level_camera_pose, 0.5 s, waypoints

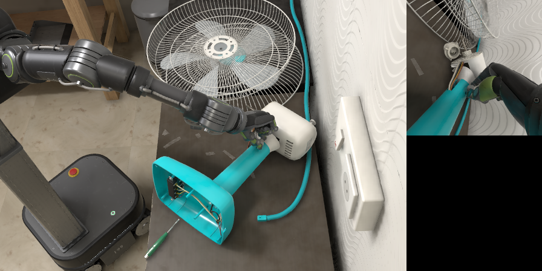R 25 997 732, 31 91 -27, 56 5 83, 5, tips 15 35 114, 19 63 112, 6 50 71, -12 46 64, -26 44 58. Camera 1102, -10 79 60, 99 13 0
R506749433531591473556505583005t500500500i500500500m500500500r500500500l500500500

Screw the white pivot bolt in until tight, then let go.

R506749432491598480599510503000t502517495i501490497m500500495r500500497l501500497
